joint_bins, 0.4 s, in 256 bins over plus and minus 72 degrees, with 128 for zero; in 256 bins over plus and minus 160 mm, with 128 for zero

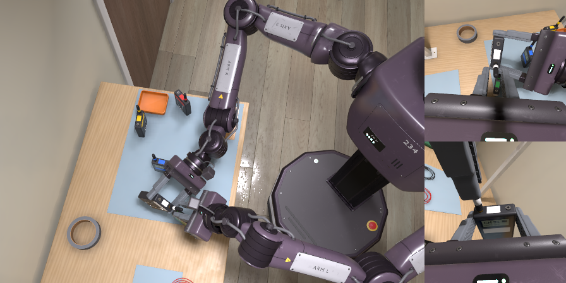R joints 74 70 -102 110 17 -30 -147, 647 -250 224, 96 18 -23, 29 -63 72, 65. L joints 70 0 -54 65 -63 -27 67, 617 -191 257, 37 -62 -70, -87 -49 -3, 20. Torso joints 721. Camera 686 40 1302, -22 -30 -93, -81 58 0

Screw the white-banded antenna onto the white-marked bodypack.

128 128 128 128 128 128 128 127 125 127 132 128 127 124 149 19 128
